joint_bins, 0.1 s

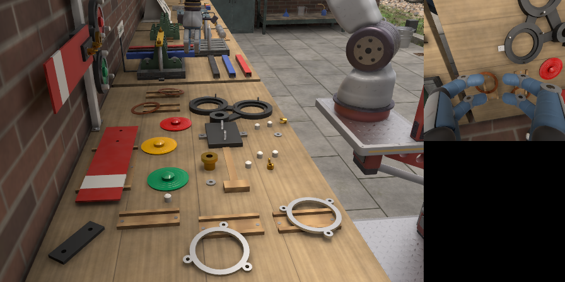R joints 38 35 87 6 58 -125, 782 -358 167, 5 8 -100, 10 99 8, 28, tips 18 -23 131, 18 21 131, -18 21 131, -18 -21 131. Torso joints 404. Base. Camera 833 1012 522, -8 -88 -47, -100 9 -1

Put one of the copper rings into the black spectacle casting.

127 132 124 130 127 129 50 128 128 128 128 126 128 128 126 128 128 130 128 128 128 128 128
